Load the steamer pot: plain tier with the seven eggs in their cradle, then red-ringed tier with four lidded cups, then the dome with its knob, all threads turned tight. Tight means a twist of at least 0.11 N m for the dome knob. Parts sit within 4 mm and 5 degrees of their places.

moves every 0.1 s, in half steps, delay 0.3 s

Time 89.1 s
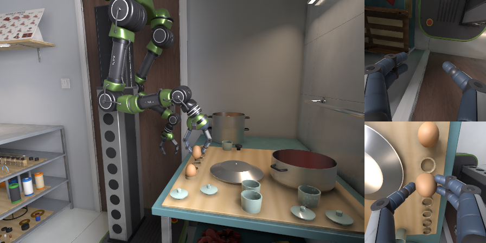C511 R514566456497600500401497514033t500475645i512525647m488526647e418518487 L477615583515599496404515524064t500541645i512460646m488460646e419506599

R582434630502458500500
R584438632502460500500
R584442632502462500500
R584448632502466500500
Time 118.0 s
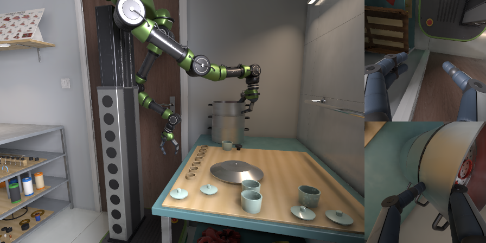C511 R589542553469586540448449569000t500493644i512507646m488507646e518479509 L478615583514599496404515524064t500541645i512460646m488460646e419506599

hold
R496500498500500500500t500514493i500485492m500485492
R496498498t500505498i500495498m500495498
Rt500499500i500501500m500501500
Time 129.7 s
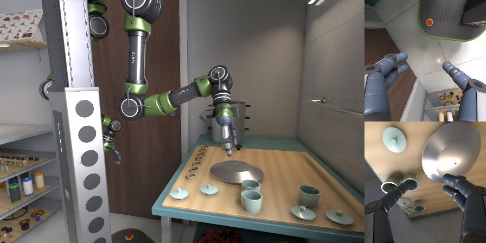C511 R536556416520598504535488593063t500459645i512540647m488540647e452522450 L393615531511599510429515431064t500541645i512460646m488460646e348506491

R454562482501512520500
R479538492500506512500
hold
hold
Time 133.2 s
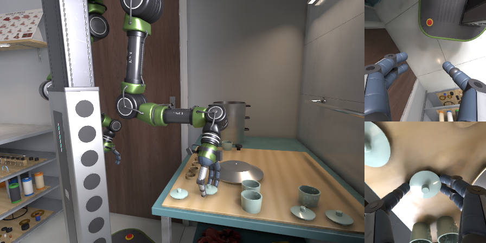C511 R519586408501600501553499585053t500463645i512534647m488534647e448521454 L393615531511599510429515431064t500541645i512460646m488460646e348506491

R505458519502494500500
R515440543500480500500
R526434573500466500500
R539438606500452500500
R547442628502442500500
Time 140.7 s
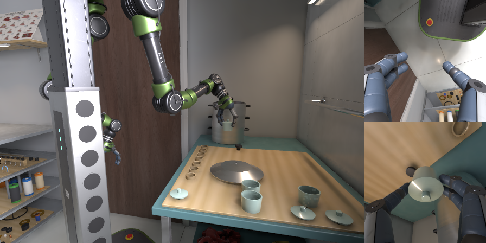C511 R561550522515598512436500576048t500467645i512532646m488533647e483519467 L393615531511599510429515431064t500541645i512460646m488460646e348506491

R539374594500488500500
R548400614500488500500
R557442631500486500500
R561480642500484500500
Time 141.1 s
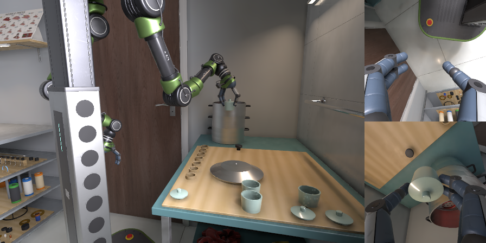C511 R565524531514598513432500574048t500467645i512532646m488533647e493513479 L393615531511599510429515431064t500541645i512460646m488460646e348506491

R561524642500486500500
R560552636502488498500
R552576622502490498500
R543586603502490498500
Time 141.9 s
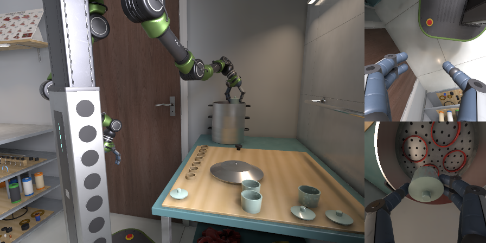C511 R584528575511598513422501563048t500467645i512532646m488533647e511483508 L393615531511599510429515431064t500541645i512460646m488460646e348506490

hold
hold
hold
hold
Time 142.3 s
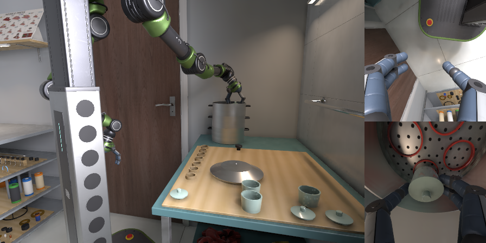C511 R586535579512598514422500562048t500467645i512532646m488533647e513476513 L393615531511599510429515431064t500541645i512460646m488460646e348506490

R496502497502500500500
R495508495
R495516495
R497522495502500502500
R498524498
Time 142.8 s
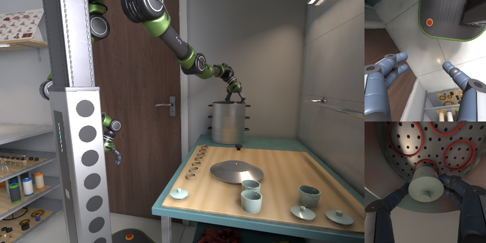C511 R586535579512598515422500562048t500467645i512532646m488533647e513476513 L393615531511599510429515431064t500541645i512460646m488460646e348506490

R500522500
R498516498
R498506498
hold
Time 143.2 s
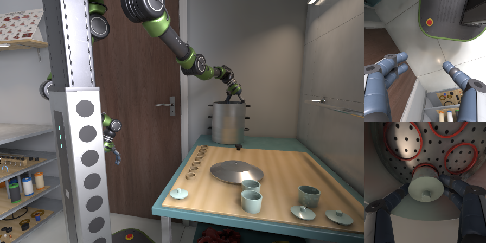C511 R585539579511598516422499562048t500467645i512532646m488533647e513477512 L393615531511599510429515431064t500541645i512460646m488460646e348506490

hold
R498500498t500506499i500495499m500494499
R498500498500498500500t500501500i500499500m500499500
Rt500498500i500502500m500502500
R498494498500500500500t500497500i500503500m500503500
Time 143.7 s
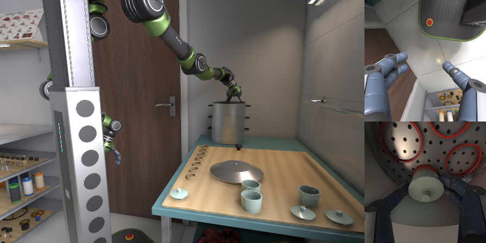C511 R585541579511598516422499562048t500467645i512532646m488533647e514476512 L393615531511599510429515431064t500541645i512460646m488460646e348506490

R498472498t500496500i500504500m500504500
R498444498t500495500i500505500m500505500
R499420496m500503500
R502410490m500502500
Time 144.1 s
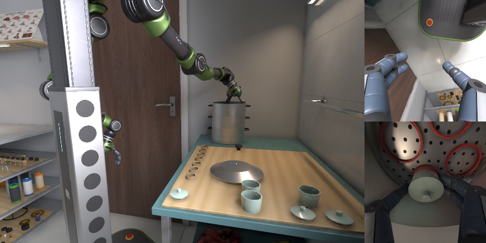C511 R585540579511598516422499562054t500464645i512535646m488536647e514476512 L393615531511599510429515431064t500541645i512460646m488460646e348506490

R514420466500504500500
R527438436500506500500
R542460396498510502500t500500501
R551474367498514502500
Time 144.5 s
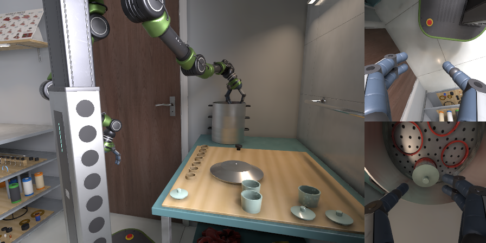C511 R586528578511598516422499562061t500460645i512539646m488539647e513477512 L393615531511599510429515431064t500541645i512460646m488460646e348506490

R552484347498516502500
R550492338498518502500
R540498334498518502500
R534504333497518504500
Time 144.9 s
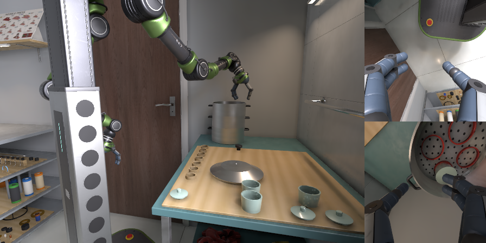C511 R593521561511598514426499567061t500460646i512539646m488539647e516484504 L393615531511599510429515431064t500541645i512460646m488460646e348506490

R524508334497518504500
R516510332495518503500
R508512331496518501500
R500512332496518501500
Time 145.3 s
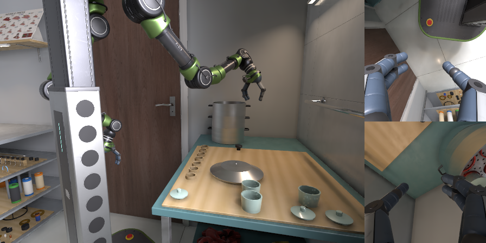C511 R601521529511599512434498575061t500460646i512539646m488539647e518495487 L393615531511599510429515431064t500541645i512460646m488460646e348506490

R490514332498518502500
R482516333497520504500
R474520333497520504500
R465520336497520504500
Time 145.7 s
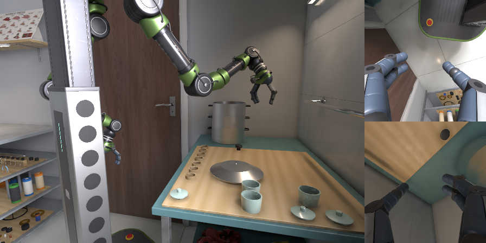C511 R602523504511599510442499581061t500460646i512539646m488539647e516502477 L393615531511599510429515431064t500541645i512460646m488460646e348506490

R454522340497520504500
R446524343497520504500
R437526345497520504500
R428526350497522504500
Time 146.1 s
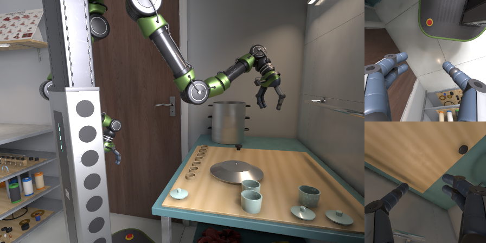C511 R598526475511599508451498587061t500460646i512539646m488539647e511509464 L393615531511599510429515431064t500541645i512460646m488460646e348506490

R419528354497522504500
R410530361497522504500
R401532367497522504500
R392532374497524504500
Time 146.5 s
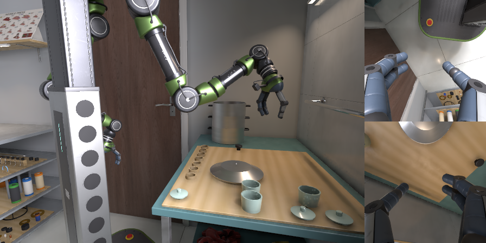C511 R585532446509599506464498593061t500460646i512539646m488539647e498516451 L393615531511599510429515431064t500541645i512460646m488460646e348506491

R384536383497524506500
R376538392497524506500
R370542403497524506500
R363544412497524504500
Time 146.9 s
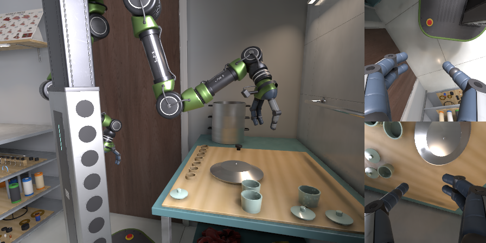C511 R570537426508600504476498597061t500460646i512539646m488539647e487520446 L393615531511599510429515431064t500541645i512460646m488460646e348506491

R357546425497526504500
R353548436499526506500
R350554450499528506500
R348558464499528506500
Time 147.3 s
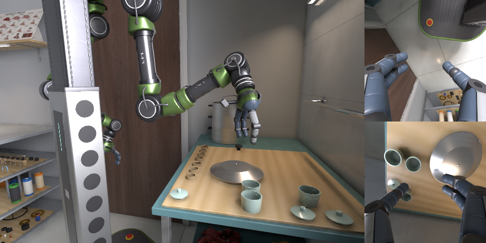C511 R545545407506600502492498600061t500460646i512539646m488539647e464523448 L393615531511599510429515431064t500541645i512460646m488460646e348506491

R347566480499528506500
R349570493499528506500
R361576507499526506500
R380578516499524506500
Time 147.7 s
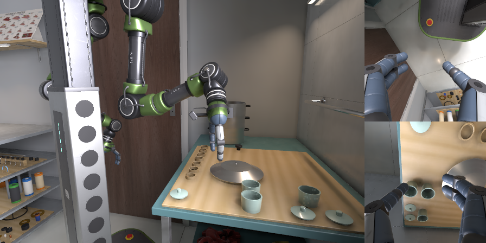C511 R519555400504600502508498600061t500460646i512539646m488539647e446520458 L393615531511599510429515431064t500541645i512460646m488460646e348506491

R414572518499518504500
R445560513500512502500
R474538508
R489520502
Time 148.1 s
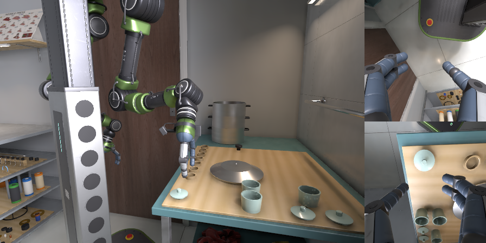C511 R499566401501600502521498598061t500460646i512539646m488539647e436515470 L393615531511599510429515431064t500541645i512460646m488460646e348506491

hold
hold
hold
R500522500t500499500i500501500m500501500
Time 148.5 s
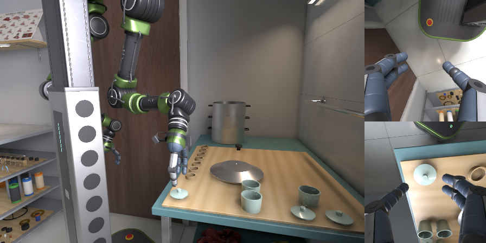C511 R494573402501600502525498597061t500460646i512539646m488539647e433513475 L393615531511599510429515431064t500541645i512460646m488460646e348506491

R502544500
R502558500
R502556498
R500548498
R500542500
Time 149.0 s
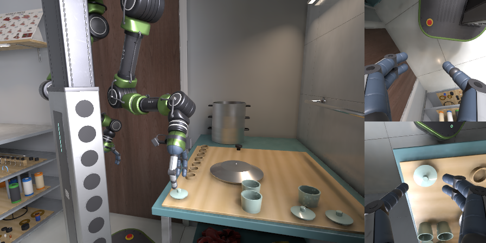C511 R494576402501600502525498597062t500460646i512539646m488539647e433513475 L393615531511599510429515431064t500541645i512460646m488460646e348506491

R500528500
hold
hold
Rt500499500
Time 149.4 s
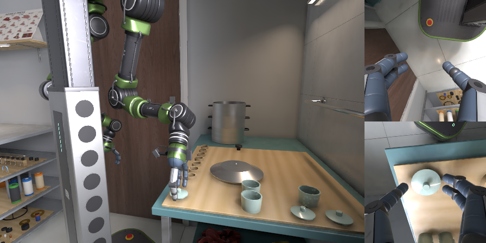C511 R494584402501600502525498597062t500459646i512539646m488539647e434513474 L393615531511599510429515431064t500541645i512460646m488460646e348506491

hold
Rt500504500i500496500m500496500
Rt500505500i500495500m500495500
Ri500495500m500495500
R500502502t500505500i500495500m500495500
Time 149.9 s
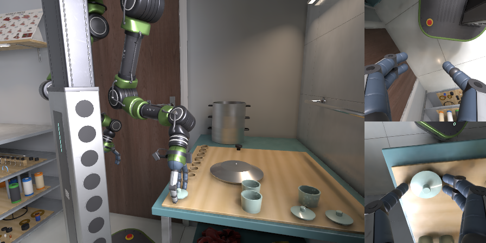C511 R494586402501600501525499597062t500460646i512539646m488539647e434514474 L393615531511599510429515431064t500541645i512460646m488460646e348506491

Rt500505500i500495500m500495500
Rt500501500i500495500m500499500
Rt500502500i500499500m500499500
Rt500506499i500497499m500496499
R500498502t500508499i500496499m500495499
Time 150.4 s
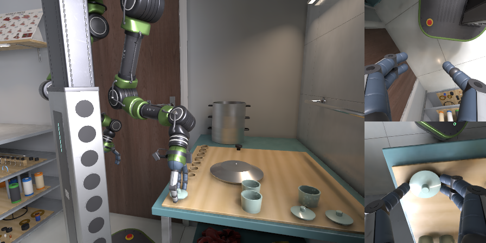C511 R494586402501600501525499597054t500462646i512533647m488534647e434514474 L393615531511599510429515431064t500541645i512460646m488460646e348506491

R502482502
R508464501500496500500t500508499m500495499
R531448499500486500500i500495499
R557444498500474500500
R592442495500462500500m500494499
R616444495502454500500
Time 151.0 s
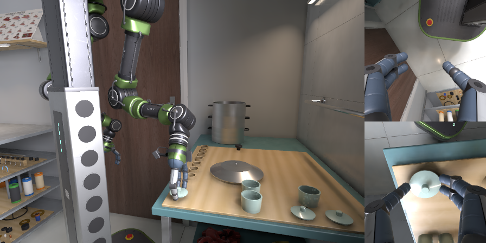C511 R494584402501600501524498597052t500464645i512533646m488534647e434513474 L393615531511599510429515431064t500541645i512460646m488460646e348506491

R635448495500450500500
R643452496502452500500
R649460497500456500500
R649464497500460500500
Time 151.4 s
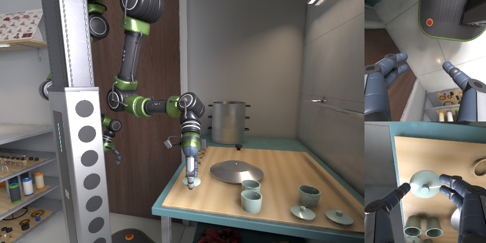C511 R507574402500600501505499600052t500464645i512533646m488534647e437516466 L393615531511599510429515431064t500541645i512460646m488460646e348506491

R639476495500466500500
R624486497500470498500
R594502498502480498500
R563514499500486498500
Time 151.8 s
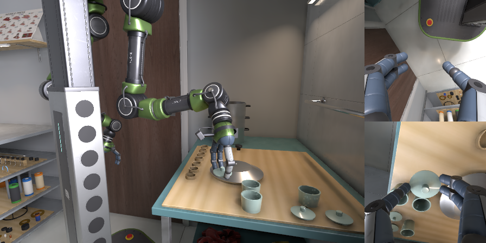C511 R532567401499600501478499598052t500464645i512533646m488534647e451521454 L393615531511599510429515431064t500541645i512460646m488460646e348506490

R531514499
R512508500
hold
hold
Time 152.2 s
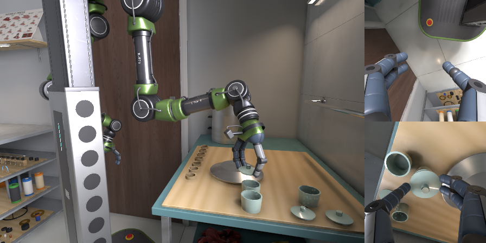C511 R551566400499600502465498593052t500464645i512533646m488534647e465522447 L393614531511599510429515431064t500541645i512460646m488460646e348506491

hold
hold
R500522502
R497542504
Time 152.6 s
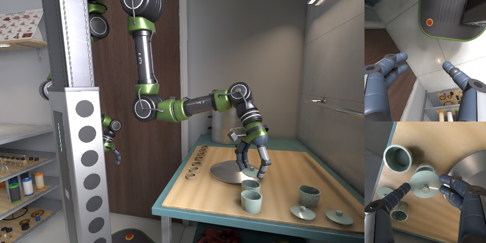C511 R552567400499600501463498593052t500464645i512533646m488534647e466522447 L393615531511599510429515431064t500541645i512460646m488460646e348506491

R497548504
R498534502
R500524500
R500520500
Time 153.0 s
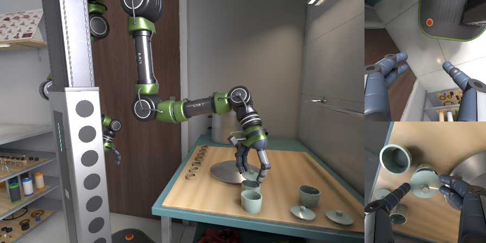C511 R552572401499600501463498593052t500464645i512533646m488534647e466522447 L393615531511599510429515431064t500541645i512460646m488460646e348506491

R500516500
hold
hold
R498500502
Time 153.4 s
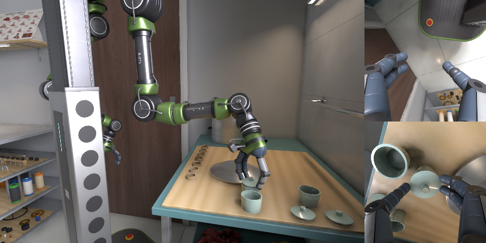C511 R552577401499600501463498593052t500464645i512533646m488534647e466522447 L393615531511599510429515431064t500541645i512460646m488460646e348506491

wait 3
Rt500503500i500497500m500497500
Rt500501500i500500501m500500501
Rt500498500i500502500m500502500
R500502500t500497500i500503500m500503500
R498514500t500496500i500504500m500504500
R498524498498500498500i500503500m500503500
R498524498i500503500m500503500
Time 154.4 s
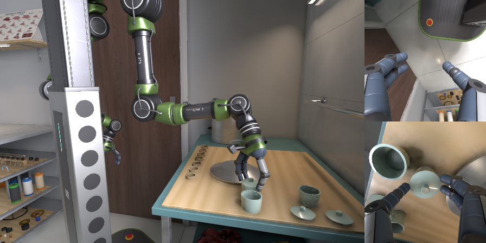C511 R552577401499600501463499593055t500463646i512535647m488535647e465522447 L393615531511599510429515431064t500541645i512460646m488460646e348506491

hold
R500502500498500500500
Ri500501500
hold
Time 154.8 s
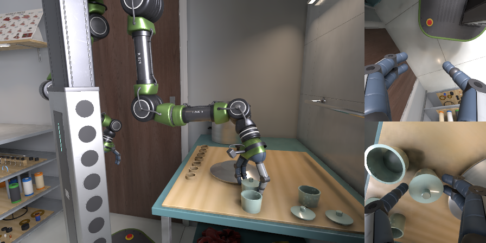C511 R552581400500600501463499593062t500459646i512538647m488539647e465523447 L393615531511599510429515431064t500541645i512460646m488460646e348506491

Rt500504500i500496500m500496500
Rt500505500i500495500m500495500
Rt500505500i500495500
Rt500505500i500495500m500495500
Rt500505500i500495500m500495500
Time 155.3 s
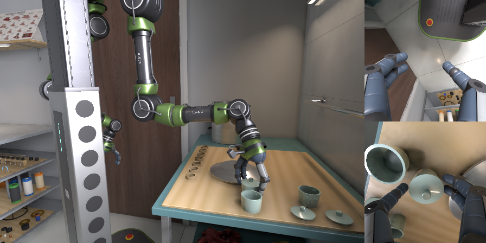C511 R552581400500600500463500593061t500460646i512538647m488539647e465523447 L393615531511599510429515431064t500541645i512460646m488460646e348506491

Rt500505500i500495500m500499500
Rt500502500i500499500m500498500
Rt500507499i500495499m500494499
Rt500512497i500491498m500490498
Rt500514497i500489498m500488498
R500496502t500514497i500489498m500488498
R499472506500498500500
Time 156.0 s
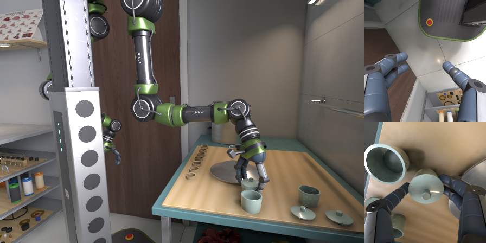C511 R552581400500600500463500593048t500467646i512532647m488533647e465523447 L393615531511599510429515431064t500541645i512460646m488460646e348506491

R500444514500494500500
R503412541500486500500
R506394572500476500500
R509388605500466500500
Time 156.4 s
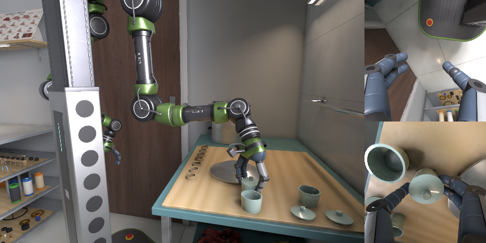C511 R552579401500600500463500593048t500467645i512532647m488533647e465523447 L393615531511599510429515431064t500541645i512460646m488460646e348506491

R509390625500456500500
R509398639502450500500
R512406646502446500500
R513414652502444500500
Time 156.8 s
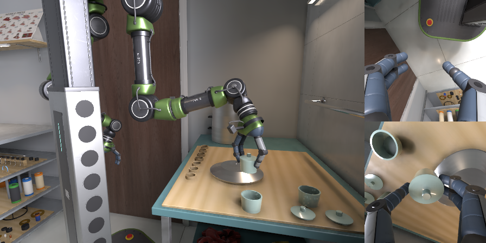C511 R554559416500600499447501585047t500467645i512532647m488533647e462522448 L393615531511599510429515431064t500541645i512460646m488460646e348506491

R512418654502444500500
R512422658502442500500
R512426658502442500500
R513430662502442500500
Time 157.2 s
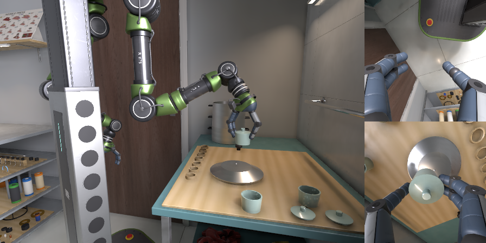C511 R556544441500600499423501563047t500467645i512532647m488533647e463522447 L393615531511599510429515431064t500541645i512460646m488460646e348506491

R513436662502444502500
R513438664502444502500
R513442664502446500500
R514444667502448500500
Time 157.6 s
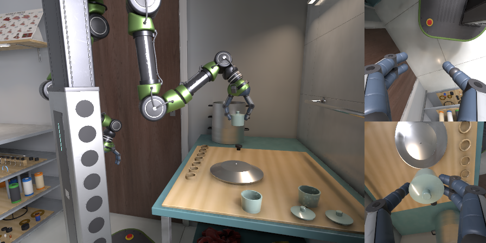C511 R558532468501600499406501534047t500467645i512532647m488533647e472522450 L393615531511599510429515431064t500541645i512460646m488460646e348506491

R514448669502452500500
R514452671502454500500
R514456671502456500500
R514460671502458500500
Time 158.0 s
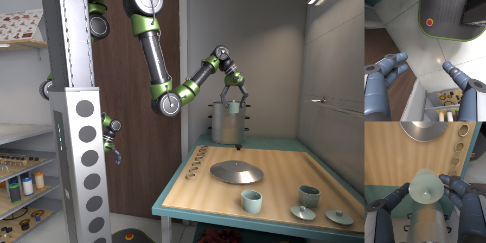C511 R560523496500600499400500504047t500467645i512532647m488533647e485519460 L393615531511599510429515431064t500541645i512460646m488460646e348506491

R514464671502460500500
R511472672502462500500
R511480674502464500500
R513490675504466499500
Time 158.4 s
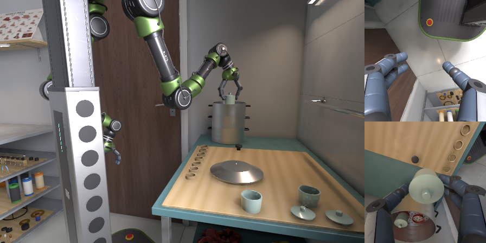C511 R563516525500600499402500479047t500467645i512532647m488533647e495513476 L393615531511599510429515431064t500541645i512460646m488460646e348506491

R513500673504468499500
R514518669504470499500
R511538662502472500500
R509566639502478500500
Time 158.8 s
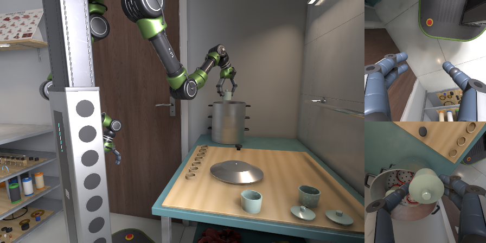C511 R565514551500600499408499461047t500467645i512532647m488533647e500506488 L393615531511599510429515431064t500541645i512460646m488460646e348506491

R508588609502484498500
R505590568502490498500
R502576535
R500548512
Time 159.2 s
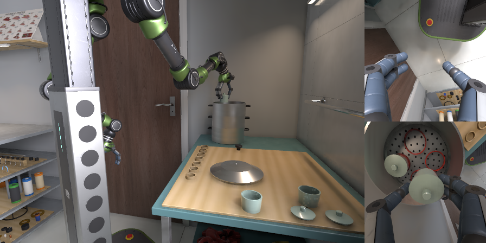C511 R567522578499600499415498448047t500467645i512532647m488533647e504494502 L393615531511599510429515431064t500541645i512460646m488460646e348506491

hold
hold
R500498498502500498500
R500498498
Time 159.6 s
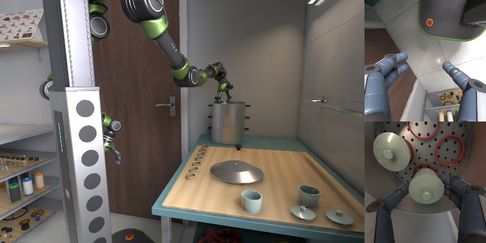C511 R567535585499600499417499445047t500467645i512532647m488533647e504492505 L393615531511599510429515431064t500541645i512460646m488460646e348506490

hold
hold
R500500498
R500502498500500502500
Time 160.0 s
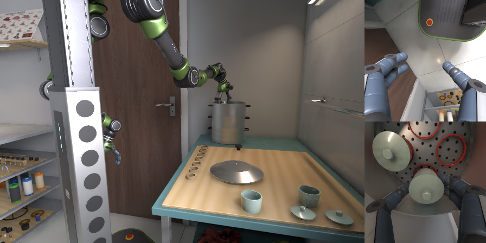C511 R567535585500600500417500445047t500467645i512532647m488533647e504492504 L393615531511599510429515431064t500541645i512460646m488460646e348506490

R502504498
R503506496502500502500
R502512498
R500520498
R498524498
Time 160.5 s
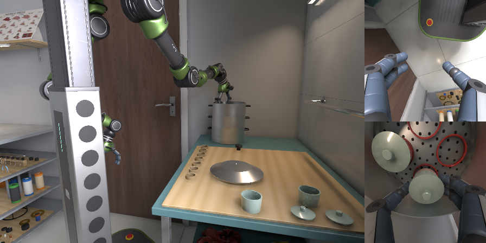C511 R568535585499600500417499445047t500467645i512532647m488533647e504492505 L393615531511599510429515431064t500541645i512460646m488460646e348506490

R498524498
R498516498
hold
hold
